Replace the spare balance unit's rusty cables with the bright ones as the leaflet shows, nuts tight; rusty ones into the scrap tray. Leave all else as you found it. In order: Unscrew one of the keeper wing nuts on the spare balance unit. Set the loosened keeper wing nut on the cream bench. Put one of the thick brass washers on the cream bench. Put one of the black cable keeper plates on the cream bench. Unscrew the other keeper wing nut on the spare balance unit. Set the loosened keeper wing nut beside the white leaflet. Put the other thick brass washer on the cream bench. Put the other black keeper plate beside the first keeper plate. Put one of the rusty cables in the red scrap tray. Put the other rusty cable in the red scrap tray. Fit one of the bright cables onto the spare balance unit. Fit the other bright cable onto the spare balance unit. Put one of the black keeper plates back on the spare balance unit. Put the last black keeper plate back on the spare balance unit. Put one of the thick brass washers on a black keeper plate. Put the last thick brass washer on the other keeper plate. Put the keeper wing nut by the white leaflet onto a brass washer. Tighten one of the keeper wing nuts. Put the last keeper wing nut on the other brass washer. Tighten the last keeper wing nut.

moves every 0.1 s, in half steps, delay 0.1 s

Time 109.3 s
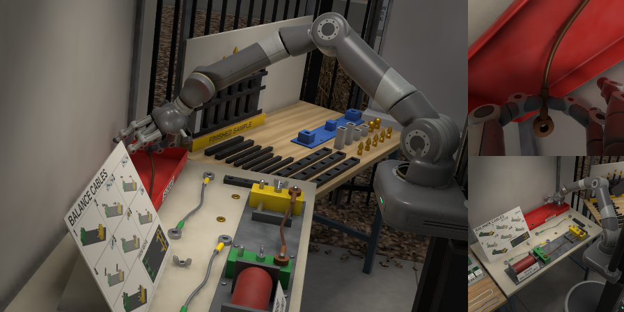C522 R462707759448585507434465433005t500482658i530595676m500511660r470594676e582596737

R500538497
R500526497
R501512499499500501500
hold
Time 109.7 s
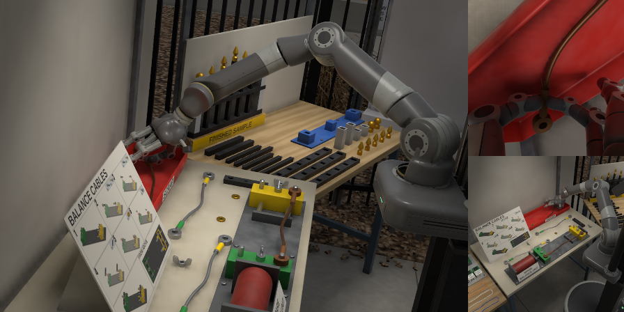C522 R462715759447585504436463433005t500482658i530595676m500511660r470594676e582604743

R501500499
hold
hold
hold
Rt500506497m500489494
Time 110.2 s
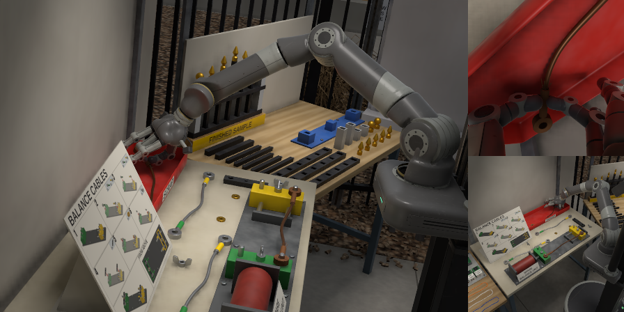C522 R462715759447585503436462433005t500482658i530595676m500511660r470594676e582604743

Rt500500501m500499500
Rt500498500m500501500
Rt500497499m500503499
Rt500496499m500503499
